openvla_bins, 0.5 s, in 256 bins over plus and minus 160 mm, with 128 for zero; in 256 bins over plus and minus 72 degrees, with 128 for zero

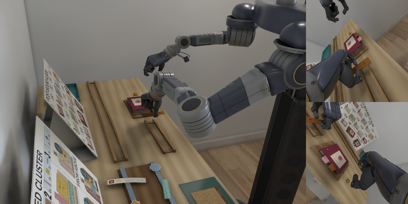R -13 -130 1388, -38 75 54, -79 5 -62, 20, tips 16 23 106, 17 72 107, 6 44 74, -10 40 66, -21 39 59. L -4 56 1202, -13 90 41, 29 43 -85, 9, tips 18 -30 107, 18 -62 108, 7 -45 63, -10 -43 56, -22 -42 50. Base. Camera 639, 4 -90 -44

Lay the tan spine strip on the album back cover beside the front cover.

128 128 128 128 128 128 51 128 128 128 128 128 128 128 128 128 128 128 128 128 128 128 107 110 179 128 126 125 0 128 128 128 128 128 128 128 128 128 128 128 128 128 128 128 128 128 128
